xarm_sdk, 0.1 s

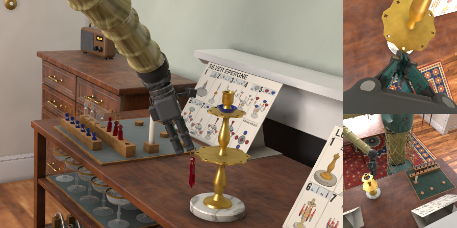R 651 -505 180, 36 -20 -91, -49 -87 0, 2. Base. Camera -111 -1728 657, 49 83 -26, 87 -49 7
arm.set_servo_cartesian([651.4, -504.5, 180.2, -179.8, -24.6, -29.3])
arm.set_gripper_position(12)
base.move(0.0, 0.0, 0.0)

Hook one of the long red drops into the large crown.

arm.set_servo_cartesian([656.4, -507.7, 176.2, -179.8, -24.7, -29.4])
arm.set_gripper_position(0)
